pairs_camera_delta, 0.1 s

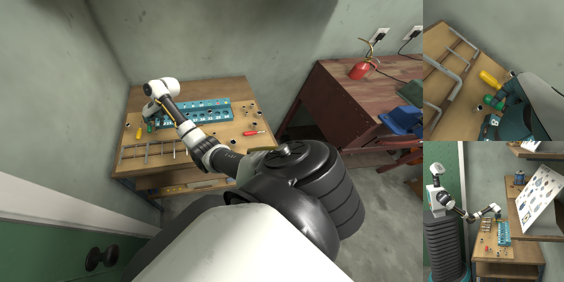R -271 -82 755, 0 54 84, -99 9 -6, 17, tips 15 25 124, 15 69 125, 7 43 74, -10 40 66, -21 39 60. Base. Head -43 55. Camera 658, 0 -57 -82

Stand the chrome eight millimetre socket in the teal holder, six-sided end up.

position x=-13 y=+12 z=+3 rotation rx=-1.6 ry=-1.4 rz=-2.1 grip=+1 thumb thumb_x=+0 thumb_y=+0 thumb_z=+0 index index_x=+0 index_y=-1 index_z=+0 middle middle_x=+0 middle_y=+0 middle_z=+0 ring ring_x=+0 ring_y=+0 ring_z=+0 little little_x=+0 little_y=+1 little_z=+0 | base forward=+0 left=+0 turn_left=+0.0 | head pan=+0.1 tilt=-0.1
